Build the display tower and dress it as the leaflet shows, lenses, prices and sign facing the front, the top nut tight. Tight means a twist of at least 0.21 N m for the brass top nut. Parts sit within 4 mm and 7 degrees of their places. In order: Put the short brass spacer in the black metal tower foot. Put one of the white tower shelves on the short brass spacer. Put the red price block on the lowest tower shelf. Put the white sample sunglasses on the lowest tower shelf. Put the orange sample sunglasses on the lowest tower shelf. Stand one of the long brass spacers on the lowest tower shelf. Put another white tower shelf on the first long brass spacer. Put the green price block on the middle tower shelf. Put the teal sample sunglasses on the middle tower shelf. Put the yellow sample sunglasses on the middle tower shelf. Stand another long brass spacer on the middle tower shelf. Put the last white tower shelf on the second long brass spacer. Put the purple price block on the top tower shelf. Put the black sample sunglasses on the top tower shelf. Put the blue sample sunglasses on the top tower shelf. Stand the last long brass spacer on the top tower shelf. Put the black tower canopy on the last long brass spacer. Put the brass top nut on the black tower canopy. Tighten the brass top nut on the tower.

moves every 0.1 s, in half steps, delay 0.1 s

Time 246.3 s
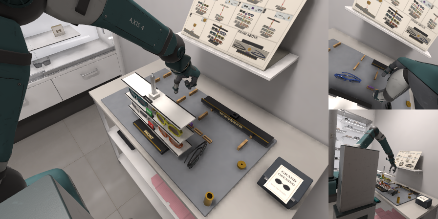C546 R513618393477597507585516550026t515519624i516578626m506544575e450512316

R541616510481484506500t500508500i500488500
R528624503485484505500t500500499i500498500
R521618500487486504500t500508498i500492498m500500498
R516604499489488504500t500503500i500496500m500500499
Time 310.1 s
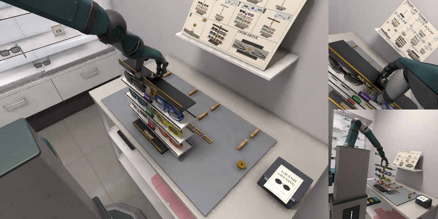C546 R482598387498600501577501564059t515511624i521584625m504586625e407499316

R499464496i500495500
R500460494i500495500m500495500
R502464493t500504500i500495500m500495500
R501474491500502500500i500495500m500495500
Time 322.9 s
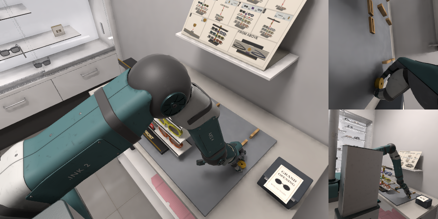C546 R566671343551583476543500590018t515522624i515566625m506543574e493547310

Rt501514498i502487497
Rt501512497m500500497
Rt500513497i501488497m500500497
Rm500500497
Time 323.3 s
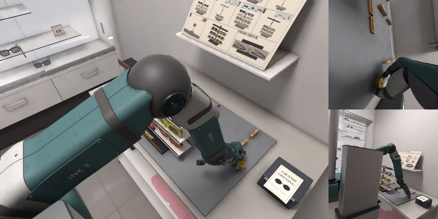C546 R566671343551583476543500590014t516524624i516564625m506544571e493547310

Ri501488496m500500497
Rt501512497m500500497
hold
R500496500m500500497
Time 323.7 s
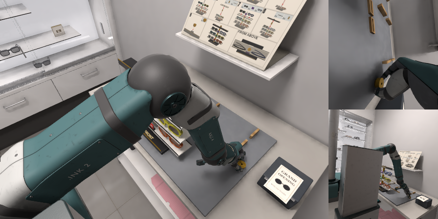C546 R566671343551583476543500590014t515524624i515564625m507544567e493547310

R500480500
R498462501
R492440501498498501500t501513497i502488497m500501498
R482422504498496501500
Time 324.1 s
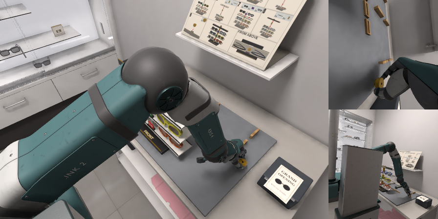C546 R565666343551583476543500590014t515524624i515564625m507544565e492544309

R471408507498494501500
R463400508496494501500
R455398510495492504500
R449398512495490504500
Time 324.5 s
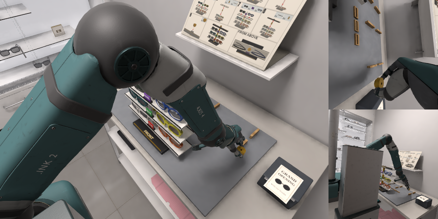C546 R558646345552582477539502592015t515524624i515564625m507545563e482529306

R447402517496488501500
R444404520496488501500
R439408526496486501500
R436410531496486501500
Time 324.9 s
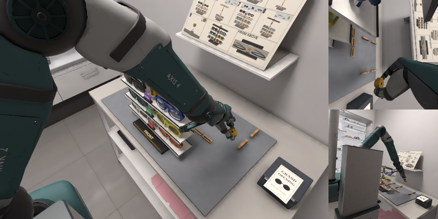C546 R547625349553582479530505595015t515524624i515564625m507545563e466514300

R436416542499486503500
R437420552499486503500
R434426557501484502500
R431432560501484502500
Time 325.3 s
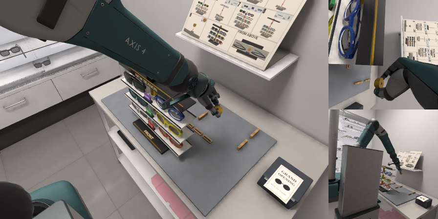C546 R533607359555582484519506598015t515524624i515564625m507545563e451505295

R423440561501482502500
R416448559503482501500
R409458557504480501500
R402464555504480501500
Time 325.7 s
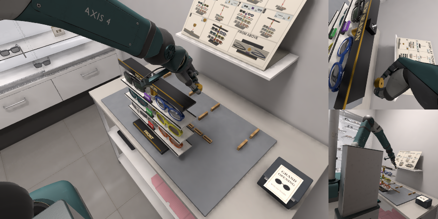C546 R517595371556583493506505600015t515524624i515564625m507545563e441501291

R399468551504478501500
R398470550504478501500
R400476547504478501500
R408480542503480501500
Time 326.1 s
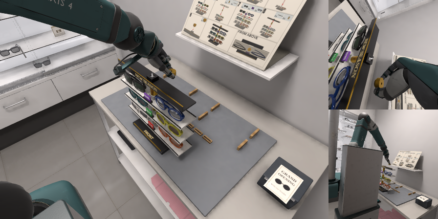C546 R497588382556583504490502599015t515524624i515564625m507545563e433499286

R431486533503484501500
R453492524503490501500
R473496515
R487498506
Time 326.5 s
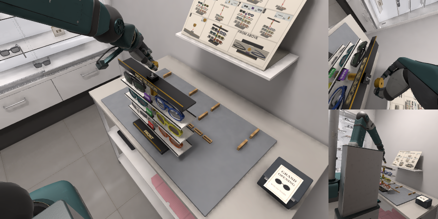C546 R484585388555583511480501598015t515524624i515564625m507545563e430499284

R493500504500498500500
hold
hold
hold
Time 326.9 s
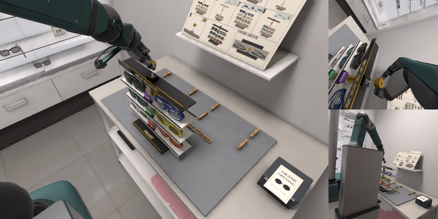C546 R483585389555583511480501598015t515524624i515564625m507545563e430499284

hold
R499508498505504503500
R499518498508506504500
R499522498505504503500
R500520500
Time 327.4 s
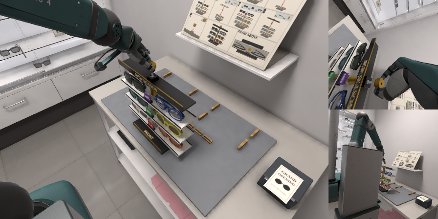C546 R483587388554583512482497598015t515524624i515564625m507545563e430499285

R500516500
R500512500
R499508498
R499506498
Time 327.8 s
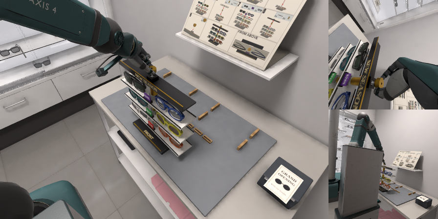C546 R483591388554583513483496598015t515524624i515564625m507545563e431499286

R500502500
hold
hold
hold
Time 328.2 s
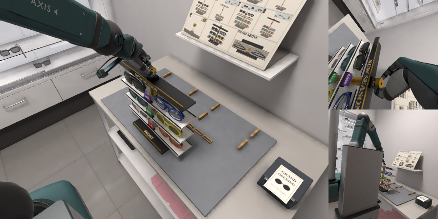C546 R483592388554583513482497598015t515524624i515564625m507545563e431499287

R500502500
R500506500
R500506500
R500504500499502503500
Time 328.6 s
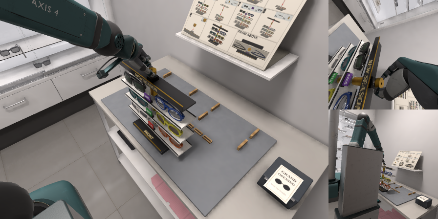C546 R483592388554583513482496598015t515525624i515564625m507545563e431499287

R502500499499514515500t503512497
R504498501498528532500
R507496502501548550500
R509496501506564559500
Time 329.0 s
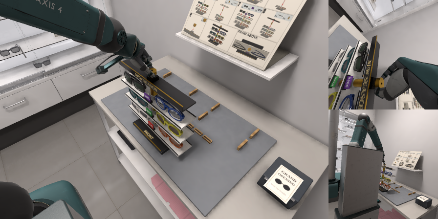C546 R483593388545589507493496600014t515525624i515564625m507545563e432500288

R508496499511572560500
R508496498515574558500
R509498495520576555500
R508498491527576550500
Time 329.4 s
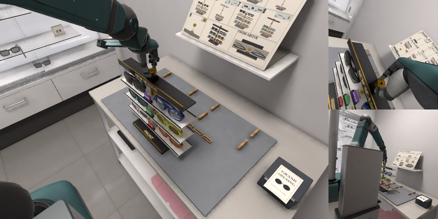C546 R484592389504600502545497589014t515525624i515565625m507545563e434500291

R505500488534574546500
R504502486541572543500
R501504485549570541500
R501506485553564540500t502508499i501490497
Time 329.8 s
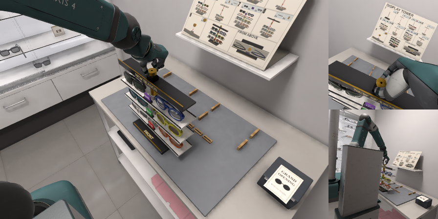C546 R484592388478592532586503552014t515526624i515565626m507545563e434500288

R500506485546550533500t500503500i500496499
R499504490535532522500t500499500i500501500
R499500496505504503500t500497500i500503500
R499494503474476483500t500495500i500504500
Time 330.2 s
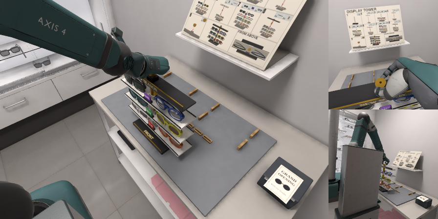C546 R484593387477570568597513519016t515525624i515567626m507545563e432499285

R499492511452450467500t500494500i500506499m500499505
R499492515442430456500t500497500m500498507
R496494514444418451500i500502500m500498507
R491496511452412448500m500500506
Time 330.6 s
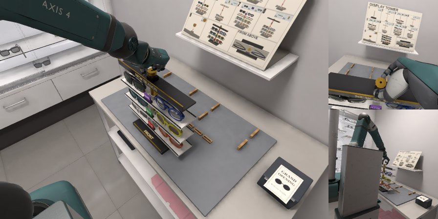C546 R484592388477591536588503548023t515520624i515573625m507543567e433499288

R489498510459410446500m500501504
R487500506467408443500
R486502502476408438500m500500502
R485502499482408432500t500505501i500494500
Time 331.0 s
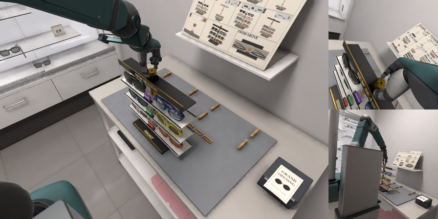C546 R483592388507600498539499592023t515520624i515573626m507543573e435500292

R484504497489412428500t500509501
R486508494494418424500t500504500i500494500
R489508493498436434500t500505500i500495500
R494506494502458453500t501505499i501495499m500501499
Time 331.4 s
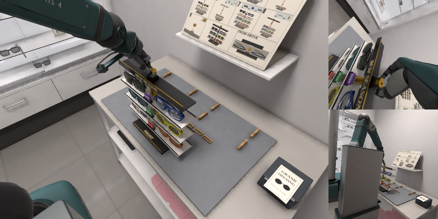C546 R482593388557582509475506597015t515525625i515568626m507543574e432499288

R498500501499492492500t501509497i501490497m500500497
R504496505499524530500t501513496i502486496
R509494508500554559500m500500497
R511492507503576575500t501514497m500500497
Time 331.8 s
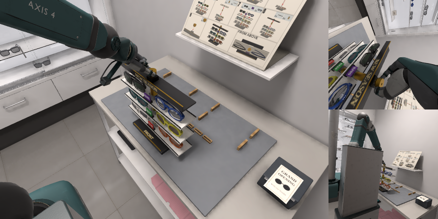C546 R482593388563576515467509594013t515526624i515566625m507543572e431499287

R513492506507586575500m500500497
R513494502514590569500m500500497
R514496498522592562500
R513498496529592558500t503513497m500500497
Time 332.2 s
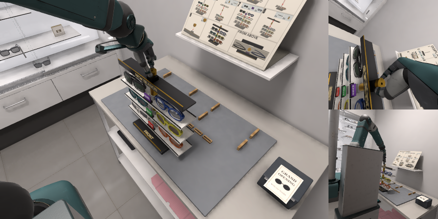C546 R483592388516599496525500597013t514527624i515566625m507543568e434500292

R510500491537592555500
R508502487544590553500m500500497
R506504486554586550500
R503506484559578546500t502509498i501490498
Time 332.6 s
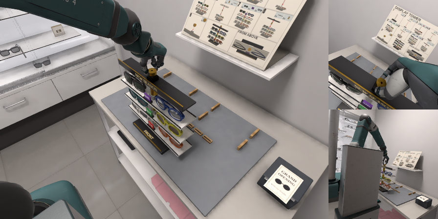C546 R484592388480595525581502559013t514527624i515567625m507543565e434500289

R501506485554560537500t501503499i501497499m500500501
R501506489543542528500t500499500i500501500
R500504494524522515500t500497500i500503500
R501502496t500495500i499504500
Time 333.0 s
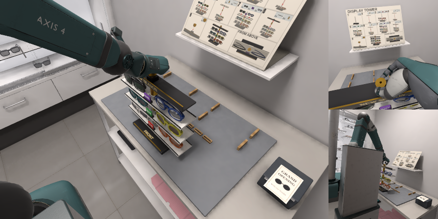C546 R484592387477569568597513519014t513526624i516568626m507543565e432499285

Rt501494500i500505500m500500504
R500500500500500500500m500500506
Rt501498500i500502500m499500506
R500500500497498499500m499500505
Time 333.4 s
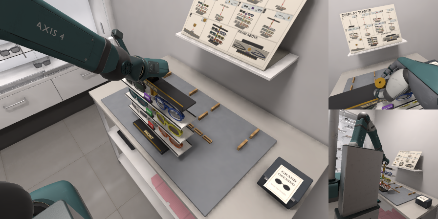C546 R484592387478566572598514517023t514521624i515573626m507543569e432499285

R501498502487488492500t501500500
R500496506471474482500
R499494511457456470500i500499500
R498494513448440462500
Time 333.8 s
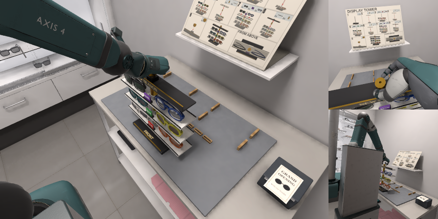C546 R484592387476575562596510524023t515520624i515574626m506543573e432499285

R496494514449432460500
R495494512455428458500
R493496511461424456500
R490498507466422454500
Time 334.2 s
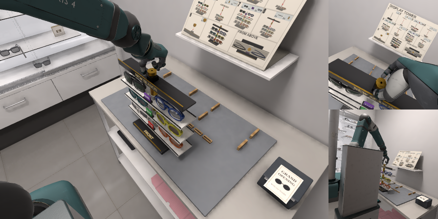C546 R484592388483597519575501566023t515520624i515573626m506543573e434500290

R489500506473420450500
R488502502479420448500
R487502500484422444500
R487504498487424441500t500504500i500494500
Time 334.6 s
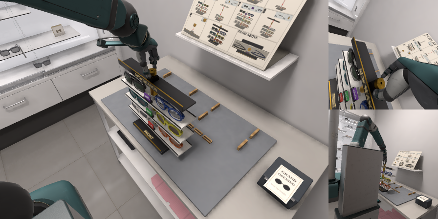C546 R483592388517599496526500597023t515520624i515573626m506543573e434500292

R486506496492426435500
R487508494498432434500t500504500i500494499
R489506493501446443500t500504500i500495499
R494504496502464460500i500496500
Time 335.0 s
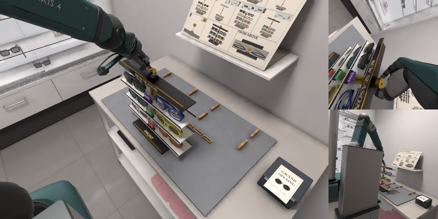C546 R482593388559580511472507596017t515524624i515568626m506543573e431499288

R500500500499494492500t500501500i500501500
R503498503498522526500t500503499i500496499
R506496506499546551500t500509498i501491497m500500498
R509492508501564563500t501512497i502487497m500500497
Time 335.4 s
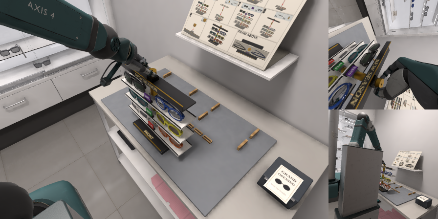C546 R482593388564575515466510593015t515525624i515567625m506543574e431499287

R513492506504572566500
R512494505509576562500t502513497i501489497m500500497
R511496501515578558500m500500497
R512496498520580555500t503513497m500500497
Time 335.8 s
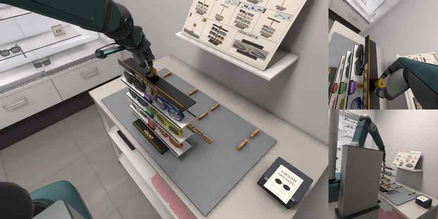C546 R483592388525597496514501599014t514526624i516565625m506543570e434500291

R511498494525578551500t503512497m500500497
R510500493530578547500
R509500489537576545500m500500497
R506502487543574543500
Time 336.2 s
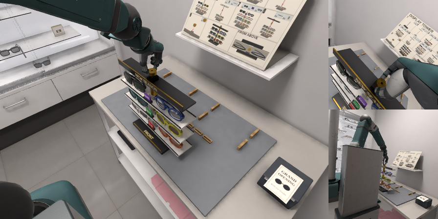C546 R483592388487599511567500574013t514526624i515566625m506543567e435500291

R504504486550572543500
R503504484553566542500t502508499i501491498m500501499
R502506487546552533500t501503499i501497499m500501500
R501504489537534524500t500499500i500501500m500500501
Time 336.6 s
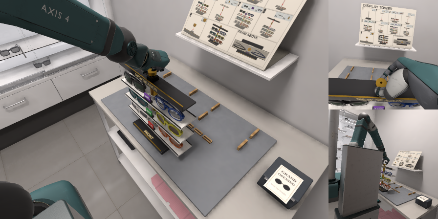C546 R484592388476580555595508531013t514527624i515566625m506544564e432499286

R500504494521518512500t500497500i500503500
Rt500496500i500504500
R499500498i500503500
R499500498500500500500m500500501
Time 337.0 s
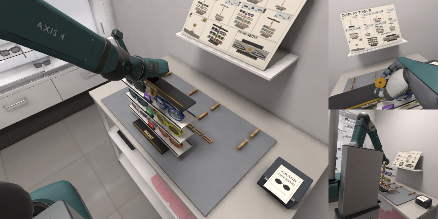C546 R484593387478566572598514517018t514524624i515570625m506544565e432499285

R500500500497498499500t501498500i500502500m500500505
R501498504487488492500m500500506
R500496506471474482500m500500506
R499494511457456472500m500500504
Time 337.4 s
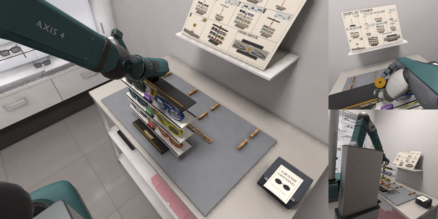C546 R484593387477570568597512520022t515521624i516573625m506543569e432499285

R498492513448440462500m500500503
R498494513449430458500
R495496512455428458500
R492496509461424456500
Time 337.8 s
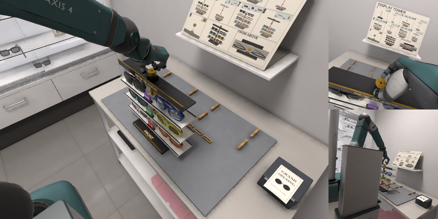C546 R484592388479593529583502555022t515521624i516573625m506543574e434500288

R490498507466422454500
R487500506474422452500
R487502504479420448500
R487502500484422444500
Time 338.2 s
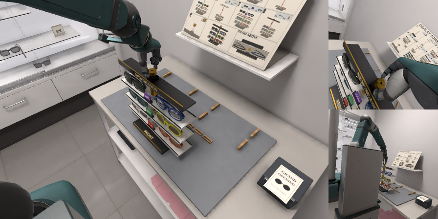C546 R483592388506600498540499592022t515521624i516573625m506543574e435500292

R486504496487424441500t500504500i500496500
R487504494492426435500
R487506494498430434500i500496500
R490506495500446441500t500503501i500496500
